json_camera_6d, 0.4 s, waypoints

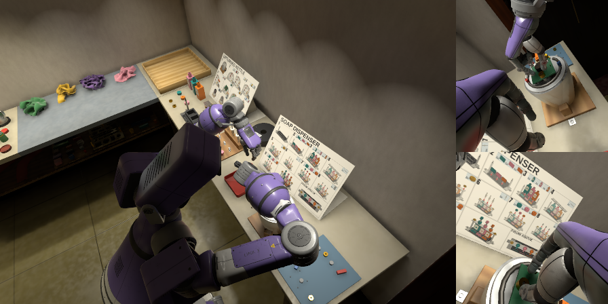R 172 158 1106, 11 67 73, 91 -36 20, 9, tips 15 29 124, 15 64 125, 6 43 74, -10 40 66. L 94 16 1180, 11 67 73, -62 -53 58, 10, tips 15 -29 124, 16 -65 125, 7 -43 74, -10 -41 65. Base. Camera 1151, -11 -67 -74
{"right": {"position": [0.172, 0.158, 1.106], "rotation": [-0.397, -0.647, 0.651, 0.911, -0.361, 0.198], "gripper": 0.009, "thumb": [0.015, 0.029, 0.124], "index": [0.015, 0.064, 0.125], "middle": [0.006, 0.043, 0.074], "ring": [-0.010, 0.040, 0.066]}, "left": {"position": [0.094, 0.016, 1.180], "rotation": [-0.775, 0.520, -0.359, -0.622, -0.529, 0.577], "gripper": 0.010, "thumb": [0.015, -0.029, 0.124], "index": [0.016, -0.065, 0.125], "middle": [0.007, -0.043, 0.074], "ring": [-0.010, -0.041, 0.065]}, "base": [0.000, 0.000, 0.000]}

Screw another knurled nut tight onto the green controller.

{"right": {"position": [0.174, 0.158, 1.105], "rotation": [-0.865, -0.300, 0.403, 0.490, -0.681, 0.545], "gripper": 0.009, "thumb": [0.015, 0.030, 0.124], "index": [0.015, 0.064, 0.126], "middle": [0.006, 0.043, 0.074], "ring": [-0.010, 0.040, 0.065]}, "left": {"position": [0.095, 0.016, 1.179], "rotation": [-0.774, 0.520, -0.361, -0.624, -0.531, 0.573], "gripper": 0.010, "thumb": [0.015, -0.030, 0.124], "index": [0.015, -0.064, 0.125], "middle": [0.006, -0.043, 0.074], "ring": [-0.010, -0.041, 0.066]}, "base": [0.000, 0.000, 0.000]}
